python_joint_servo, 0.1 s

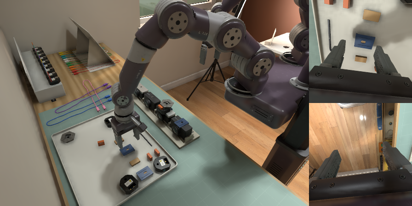R joints -39 18 18 105 0 40 39, 348 45 220, 0 0 -100, 0 100 0, 94. L joints 67 52 9 92 1 28 -67, 232 588 69, 0 -2 -100, -2 100 -2, 65. Torso joints 768. Base. Camera -246 797 657, 65 -45 -62, -57 -82 0
right.servo_j([-0.678, 0.310, 0.313, 1.828, 0.002, 0.690, 0.676])
right.gripper.move(0.094)
left.servo_j([1.168, 0.902, 0.154, 1.604, 0.019, 0.495, -1.165])
left.gripper.move(0.065)
torso.move(0.768)
base.move(0.000, 0.000, 0.000)

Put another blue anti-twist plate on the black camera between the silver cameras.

right.servo_j([-0.677, 0.311, 0.312, 1.828, 0.001, 0.691, 0.676])
left.servo_j([1.169, 0.963, 0.153, 1.546, 0.013, 0.482, -1.161])
